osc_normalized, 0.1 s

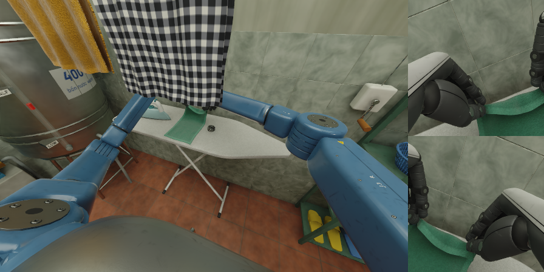R 908 336 998, 29 29 -91, 95 -4 30, 0, tips 21 57 177, 30 72 178, 5 71 179, -18 70 173, -39 73 155. L 921 480 995, 29 -30 -91, -95 -1 -30, 0, tips 21 -56 177, 30 -74 179, 5 -74 178, -18 -70 173, -39 -72 155. Camera 139 36 1460, 70 28 -66, 37 -93 0

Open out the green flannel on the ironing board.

[0.066, -0.002, -0.103, -0.005, -0.010, -0.002, 1.00, 0.000, 0.000, 0.000, 0.000, 0.000, 0.000, 0.000, 0.000, 0.000, 0.000, 0.000, 0.000, 0.000, 0.000, 0.000, 0.064, -0.003, -0.101, 0.004, -0.011, 0.002, 1.00, 0.000, 0.000, 0.000, 0.000, 0.000, 0.000, 0.000, 0.000, 0.000, 0.000, 0.000, 0.000, 0.000, 0.000, 0.000]
